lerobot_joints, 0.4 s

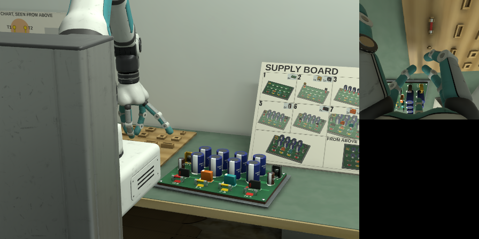R joints -18 40 93 -2 45 74, 623 174 90, 4 -1 -100, 57 -82 3, 154, tips 0 -123 124, 29 -10 146, 9 12 147, -69 95 129, -13 -5 147. Torso joints 702. Base. Camera -782 -509 607, 89 34 -30, 35 -94 -1
{"j1.pos": -17.7, "j2.pos": 40.5, "j3.pos": 92.9, "j4.pos": -1.9, "j5.pos": 44.7, "j6.pos": 74.5, "grip.pos": 97, "thumb_x.pos": 0.0, "thumb_y.pos": -123.0, "thumb_z.pos": 124.4, "index_x.pos": 29.2, "index_y.pos": -9.6, "index_z.pos": 146.4, "middle_x.pos": 8.5, "middle_y.pos": 11.8, "middle_z.pos": 147.0, "ring_x.pos": -69.0, "ring_y.pos": 94.7, "ring_z.pos": 129.4, "little_x.pos": -13.5, "little_y.pos": -4.7, "little_z.pos": 146.8, "t1.pos": 702.0, "forward.pos": 0.0, "left.pos": 0.0, "turn_left.pos": 0.0}

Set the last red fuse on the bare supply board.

{"j1.pos": -23.1, "j2.pos": 53.5, "j3.pos": 75.1, "j4.pos": -0.6, "j5.pos": 51.0, "j6.pos": 77.9, "grip.pos": 97, "thumb_x.pos": 0.0, "thumb_y.pos": -123.3, "thumb_z.pos": 124.1, "index_x.pos": 29.3, "index_y.pos": -9.7, "index_z.pos": 146.3, "middle_x.pos": 8.7, "middle_y.pos": 11.8, "middle_z.pos": 147.0, "ring_x.pos": -68.7, "ring_y.pos": 94.3, "ring_z.pos": 130.1, "little_x.pos": -13.6, "little_y.pos": -4.7, "little_z.pos": 146.8, "t1.pos": 702.0, "forward.pos": 0.0, "left.pos": 0.1, "turn_left.pos": 0.0}
